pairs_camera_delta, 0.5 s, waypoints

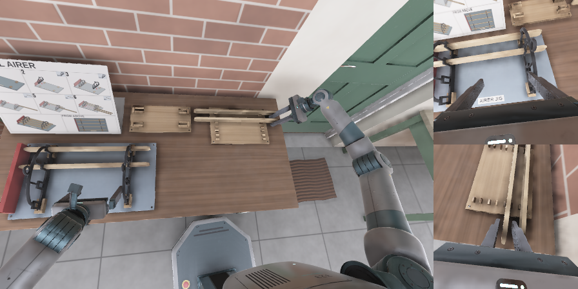R 295 -126 1063, -67 31 67, -8 -93 35, 34. L -418 166 719, -20 -16 97, 98 -1 20, 128. Base. Camera 1755, 18 -36 -92

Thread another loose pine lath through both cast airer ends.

R: position x=+1 y=-1 z=-3 rotation rx=+0.2 ry=-0.4 rz=+0.2 grip=-34 | base forward=+0 left=+0 turn_left=+0.0
